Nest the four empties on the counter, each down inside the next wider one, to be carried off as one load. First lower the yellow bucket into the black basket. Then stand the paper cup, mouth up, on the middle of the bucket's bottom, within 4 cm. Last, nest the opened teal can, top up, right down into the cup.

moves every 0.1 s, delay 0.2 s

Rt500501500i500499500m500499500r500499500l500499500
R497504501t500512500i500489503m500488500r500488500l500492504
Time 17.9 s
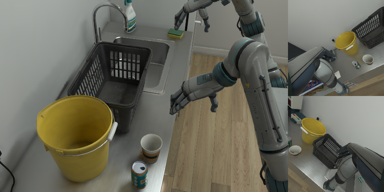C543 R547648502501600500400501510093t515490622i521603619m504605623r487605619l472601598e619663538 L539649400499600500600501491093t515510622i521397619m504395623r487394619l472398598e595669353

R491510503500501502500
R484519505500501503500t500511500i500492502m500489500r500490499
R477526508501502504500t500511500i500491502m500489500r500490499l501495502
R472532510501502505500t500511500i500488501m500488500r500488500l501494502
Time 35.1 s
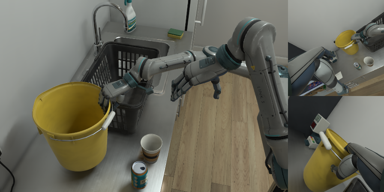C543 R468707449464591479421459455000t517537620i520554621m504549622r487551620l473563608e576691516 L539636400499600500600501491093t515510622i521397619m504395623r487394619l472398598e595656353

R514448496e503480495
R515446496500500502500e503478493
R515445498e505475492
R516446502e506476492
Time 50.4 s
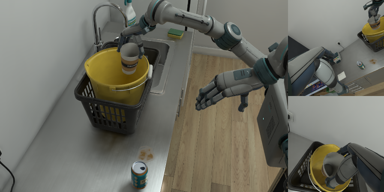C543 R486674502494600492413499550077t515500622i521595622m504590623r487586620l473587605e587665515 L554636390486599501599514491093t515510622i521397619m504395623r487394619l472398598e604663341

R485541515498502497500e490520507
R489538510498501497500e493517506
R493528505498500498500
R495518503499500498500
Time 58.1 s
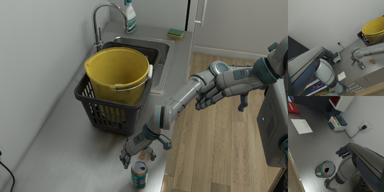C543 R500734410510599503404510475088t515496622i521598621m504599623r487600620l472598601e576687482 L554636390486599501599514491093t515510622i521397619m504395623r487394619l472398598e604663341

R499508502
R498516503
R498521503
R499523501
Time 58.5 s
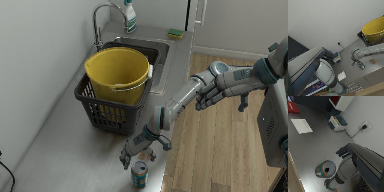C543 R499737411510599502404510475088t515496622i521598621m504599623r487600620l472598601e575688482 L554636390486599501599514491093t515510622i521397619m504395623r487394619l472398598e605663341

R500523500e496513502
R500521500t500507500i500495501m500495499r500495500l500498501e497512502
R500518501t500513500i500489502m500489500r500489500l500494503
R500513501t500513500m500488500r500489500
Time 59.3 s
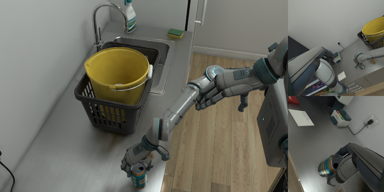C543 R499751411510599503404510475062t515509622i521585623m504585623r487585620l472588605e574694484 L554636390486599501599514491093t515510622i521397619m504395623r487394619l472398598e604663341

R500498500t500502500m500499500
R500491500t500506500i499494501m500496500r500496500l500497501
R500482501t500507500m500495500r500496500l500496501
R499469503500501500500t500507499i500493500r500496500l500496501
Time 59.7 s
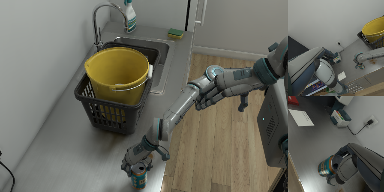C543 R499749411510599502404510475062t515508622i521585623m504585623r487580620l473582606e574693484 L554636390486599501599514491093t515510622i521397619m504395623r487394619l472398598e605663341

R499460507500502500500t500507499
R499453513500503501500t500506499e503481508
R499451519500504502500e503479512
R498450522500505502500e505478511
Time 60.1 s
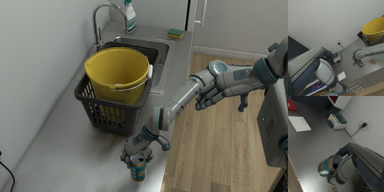C543 R499733414509600502403509478060t516509623i522584623m504584623r487577620l473578607e575686485 L554636389486599501599514491093t515510622i521397619m504395623r487394619l472398598e604663341

R498451522500506502500e506479508
R498451522500506502500e506481506
R497450522501506501500
R497452523501506501500
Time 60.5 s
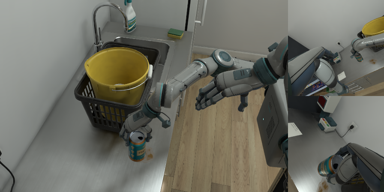C543 R497711424506600501401506486060t516510623i522584623m504584623r487577620l473578607e578677490 L554636390486599501599514491093t515510622i521397619m504395623r487394619l472398598e604663341

R498453524500505502500
R497456529500506502500
R496458534500507502500
R495463538500507502500e506490508
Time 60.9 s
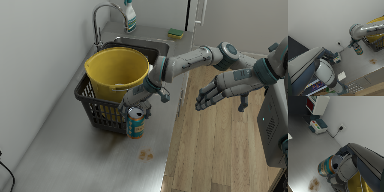C543 R496693433503600501400504494060t516510623i522584623m504584623r487577620l473578607e581671490 L554636389486599501599514491093t515510622i521397619m504395623r487394619l472398598e605663341

R495469542501506502500e504492513
R494475547501506503500e504492520
R494480550500507503500e504494523
R494487552500507502500e504497526
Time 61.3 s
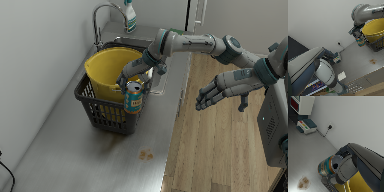C543 R494677450500600501400500504060t516510623i522584623m504584623r487577620l473578607e584665493 L554636389486599501599514491093t515510622i521397619m504395623r487394619l472398598e604663341

R493492553500506502500e504499528
R493496553500506502500e504501529
R493499553501506502500e505503527
R493501554501506502500e505504526
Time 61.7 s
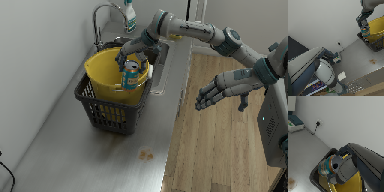C543 R490672476496600501401496515060t516510623i522584623m504584623r487577620l473578607e586664508 L554636390486599501599514491093t515510622i521397619m504395623r487394619l472398598e604663341

R493501554500506502500e504505523
R493503553500506502500
R492508550500505501500
R488523540499504499500
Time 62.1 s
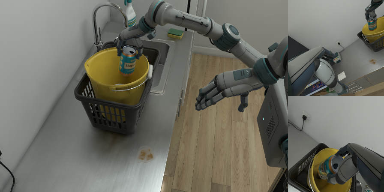C543 R487672496494600502403493522060t516510623i522584623m504584623r487577620l473578607e587665516 L554636390486599501599514491093t515510622i521397619m504395623r487394619l472398598e604663341

R485537527499503497500
R485541514499502496500
R487539506499500496500e490517500
R491529502499500497500e491514498
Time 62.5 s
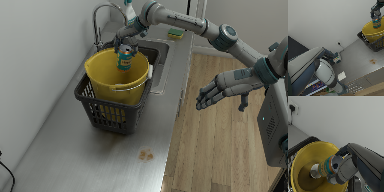C543 R481686512497600501404497528060t516510623i522584623m504584623r487577620l473578607e585671522 L554636390486599501599514491093t515510622i521397619m504395623r487394619l472398598e604663341

R494519501500500498500e494510497
R498508500500500499500
R500502500
hold
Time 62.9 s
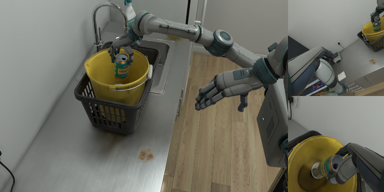C543 R478695513501600500404501528060t516510623i522584623m504584623r487577620l473578607e583676521 L554636390486599501599514491093t515510622i521397619m504395623r487394619l472398598e604663341

hold
R497507501500500499500
R494516501500500497500
R491526501501500495500
R489532501501500494500
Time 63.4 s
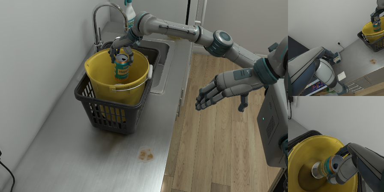C543 R478697513502600500404502528060t516510623i522584623m504584623r487577620l473578607e581677518 L554636390486599501599514491093t515510622i521397619m504395623r487394619l472398598e604663341

R490532501501500496500
R494529500501500498500
R498525501
R500524502
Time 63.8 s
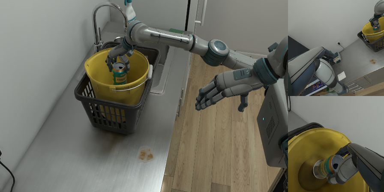C543 R474710513509600501404508528060t516510623i522584623m504584623r487577620l473578607e577683511 L554636389486599501599514491093t515510622i521397619m504395623r487394619l472398598e604663341

R500524502
R499524500
R499522499
R500519499e499510508
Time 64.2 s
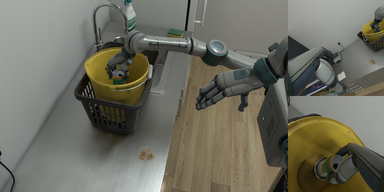C543 R474719514509600501404508528060t516510623i522584623m504584623r487577620l473578607e578685517 L554636390486599501599514491093t515510622i521397619m504395623r487394619l472398598e604663341

R500514500
R500512501
R500510500
R500509499
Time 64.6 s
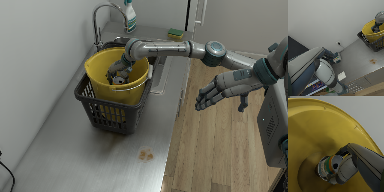C543 R473728514510600501404509528060t516510623i522584623m504584623r487577620l473578607e578689520 L554636390486599501599514491093t515510622i521397619m504395623r487394619l472398598e605663341

R500505500
hold
hold
hold
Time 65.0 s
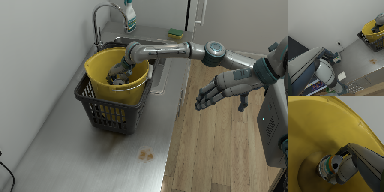C543 R473732514509600501404509528060t516510623i522584623m504584623r487577620l473578607e578690521 L554636390486599501599514491093t515510622i521397619m504395623r487394619l472398598e605663341

Rt499502499i499497500m501498499
Rt501500500i500501500m500501500
Rt500498500i500502500m500502500r500502500l500502500
Rt500496500i500504500m500504500r500505500l500504499
Rt499490499i500510499m500510500r500516500l500515496
Rt499486499i500514497m500515500r500523499l499518494
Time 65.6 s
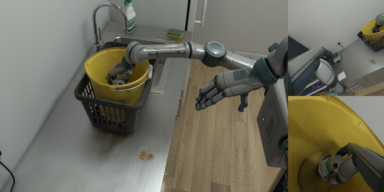C543 R473732514509600501404509528062t516508623i521586623m504586623r487577620l473578607e578690521 L554636390486599501599514491093t515510622i521397619m504395623r487394619l472398598e605663341

Rt499490500i500510498m500511500r500518499
Rt500495500l499508497
hold
hold
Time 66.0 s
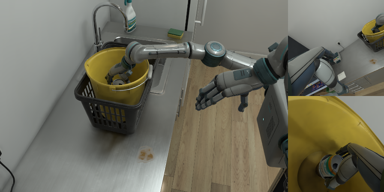C543 R473732514509600501404509528089t515495622i522599621m504599623r487598620l472595602e578690521 L554636390486599501599514491093t515510622i521397619m504395623r487394619l472398598e605663341

R500496500
R499488500t500501500
R499478500
R501470500
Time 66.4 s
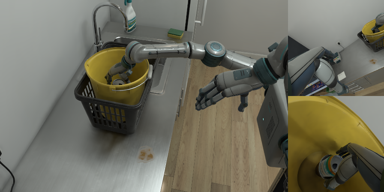C543 R473731514509600501404509528090t515494622i521599620m504600623r487600619l471598600e578690521 L554636390486599501599514491093t515510622i521397619m504395623r487394619l472398598e605663341

R505464498501500502500
R510458497501500504500
R514454497502500505500e514480517
R517451496502500506500e515480518
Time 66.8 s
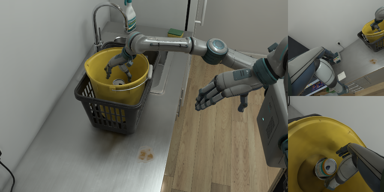C543 R474717513507600502404506528090t515495622i521599620m504600623r487600619l471598600e579685519 L554636389486599501599514491093t515510622i521397619m504395623r487394619l472398598e605663341

R522451494502500507500t500495500i500504499m500505500r500504501l500503498e519479521
R528453494502500506500e524481523
R535460496501500505500r500503500
R543471497500500505500r500502499
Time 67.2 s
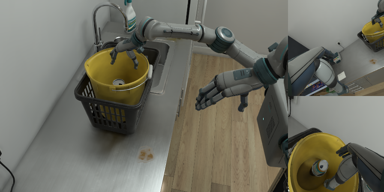C543 R484694511496600505404495528093t515491622i522602620m504604623r487604620l471600599e588674530 L554636390486599501599514491093t515510622i521397619m504395623r487394619l472398598e604663341

R550480498499500504500
R554484500499500503500e536497533
R551487500499499502500e533501528
R544490499499499501500e528502521
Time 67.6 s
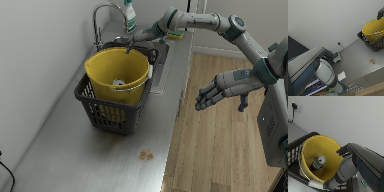C543 R505683510489599505405488528093t515490622i522603619m504605623r487606619l471601599e604669545 L554636390486599501599514491093t515510622i521397619m504395623r487394619l472398598e604663341

R535493498500500501500
R525495498
R514497500
R505499500
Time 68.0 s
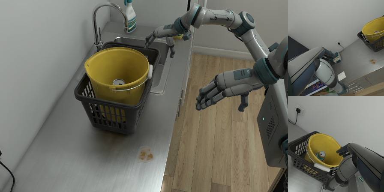C543 R521680510486599504405485528093t515490622i522603619m504605623r487606619l471601599e614670552 L554636390486599501599514491093t515510622i521397619m504395623r487394619l472398598e604663341

hold
hold
hold
hold
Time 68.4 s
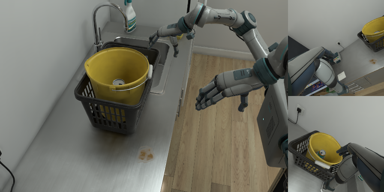C543 R522680510487599504405486528093t515490622i522603619m504605623r487606619l471601599e615670552 L554636390486599501599514491093t515510622i521397619m504395623r487394619l472398598e605663341

hold
hold
hold
hold
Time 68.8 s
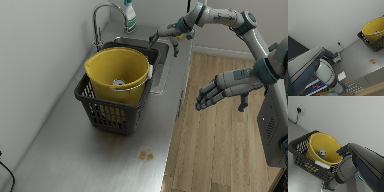C543 R522680510487599504405487528093t515490622i522603619m504605623r487606619l471601599e615670552 L554636390486599501599514491093t515510622i521397619m504395623r487394619l472398598e605663341

hold
hold
hold
hold
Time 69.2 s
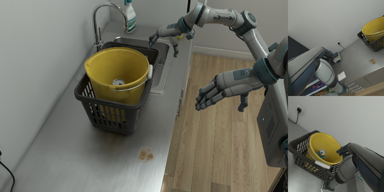C543 R522680510487599504405487528093t515490622i522603619m504605623r487606619l471601599e615670552 L554636390486599501599514491093t515510622i521397619m504395623r487394619l472398598e605663341

done
